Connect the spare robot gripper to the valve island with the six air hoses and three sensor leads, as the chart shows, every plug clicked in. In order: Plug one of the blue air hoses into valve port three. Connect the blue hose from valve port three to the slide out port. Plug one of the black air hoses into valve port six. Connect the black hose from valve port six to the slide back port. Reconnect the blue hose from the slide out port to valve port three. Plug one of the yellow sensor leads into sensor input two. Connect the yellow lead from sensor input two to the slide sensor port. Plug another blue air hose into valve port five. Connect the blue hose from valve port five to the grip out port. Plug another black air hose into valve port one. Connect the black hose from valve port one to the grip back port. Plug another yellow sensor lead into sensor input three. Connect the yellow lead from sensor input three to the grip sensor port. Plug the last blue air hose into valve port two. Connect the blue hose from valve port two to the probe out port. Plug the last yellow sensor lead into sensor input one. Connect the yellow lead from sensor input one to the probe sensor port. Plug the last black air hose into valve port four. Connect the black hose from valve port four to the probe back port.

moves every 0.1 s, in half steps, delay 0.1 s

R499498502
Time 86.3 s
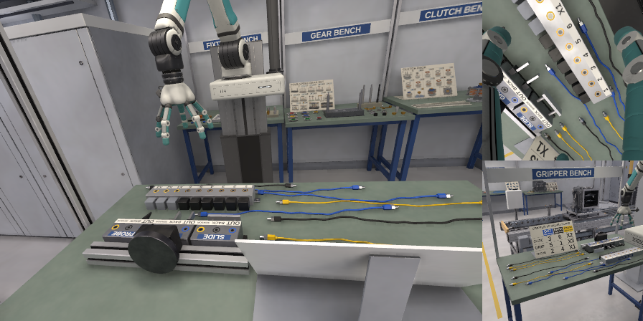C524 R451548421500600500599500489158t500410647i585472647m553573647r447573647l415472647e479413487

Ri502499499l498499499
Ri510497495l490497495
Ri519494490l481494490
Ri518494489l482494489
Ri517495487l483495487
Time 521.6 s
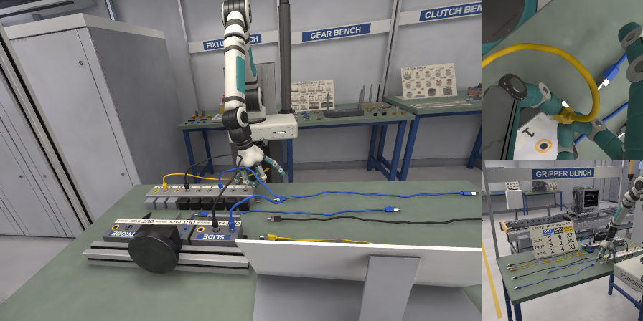C524 R508605426524597496484500401011t500485633i589471645m507510631r495513631l411471645e502462488

R521480526
R519466537
R516452545
R501438546
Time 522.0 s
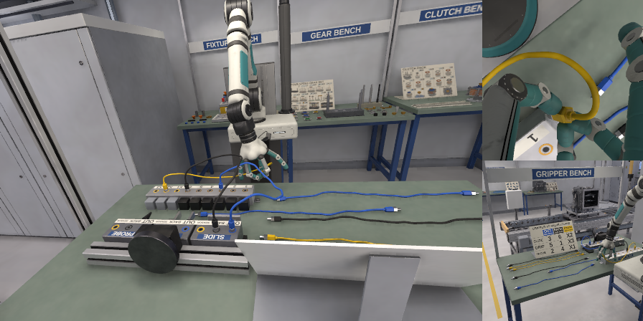C524 R512598433524597496484500401011t500485633i589471645m507510631r495513631l411471645e505458499

R482430544
R458430539
R439434531
R422442526
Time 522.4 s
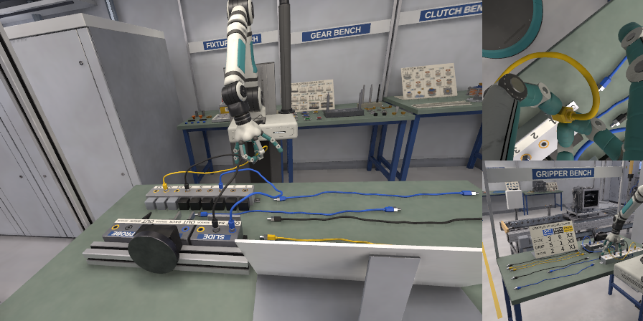C524 R504584441524597496484500401011t500485633i589471645m507510631r495512631l411471645e507455518

R412450524
R407452520
R406452519
R406454519
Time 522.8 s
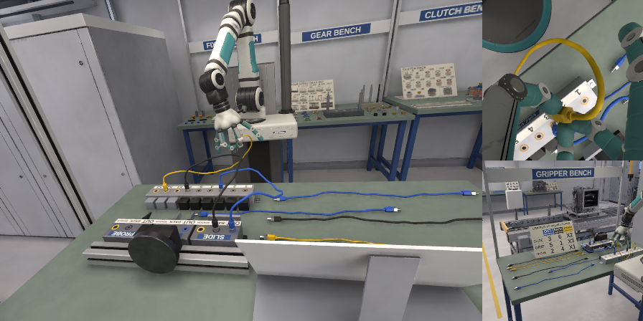C524 R486573446524597496484500401011t500485633i589471645m507510631r495512631l411471645e509455524

R404454518502502501500
R404458508500506500500
R401462498500512500500
R400468487498518499500
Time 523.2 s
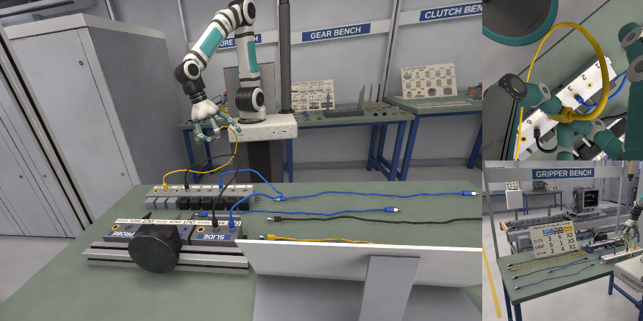C524 R466564448525597494479500402011t500485633i589471645m507510631r495512631l411471645e507455521

R400472480500522497500
R401476475500524497500
R402476471498524496500
R411476468498524496500
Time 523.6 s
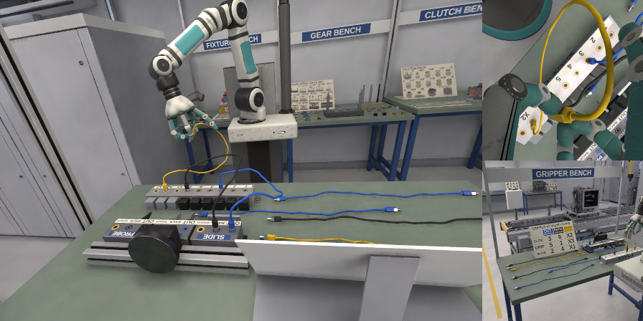C524 R444558443526596489463500407011t500485633i589471645m507510631r495512631l411471645e497456512

R425478463498522496500
R453484449498520496500
R484490435498516496500
R514494418497514498500
